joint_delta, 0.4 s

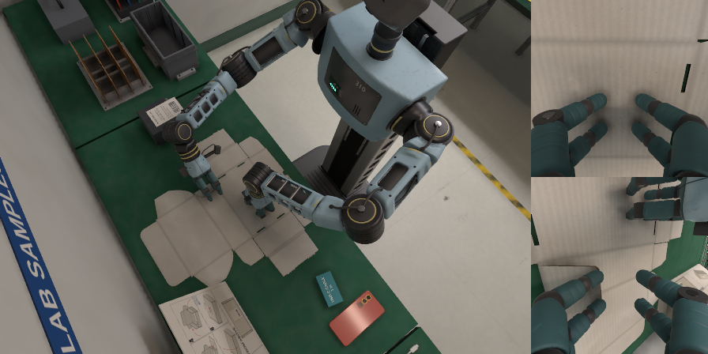R joints 50 19 -42 66 79 -82 -65, 562 -49 79, -3 65 -76, -3 76 65, 34, tips 19 -25 130, 19 25 131, -19 25 131, -19 -24 130. L joints 87 21 -110 92 -94 69 164, 451 53 16, 0 1 -100, -4 100 1, 30, tips 18 24 130, 19 -21 129, -19 -22 129, -19 22 130. Torso joints 683. Base. Camera 663 366 1102, -24 -32 -91, -83 56 2

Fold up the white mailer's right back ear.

R482465490453489542466507t500496501i500502500m500502500r500495501 L493500496498494490500509t500502501i500494502m500495502r500504501 B500500500
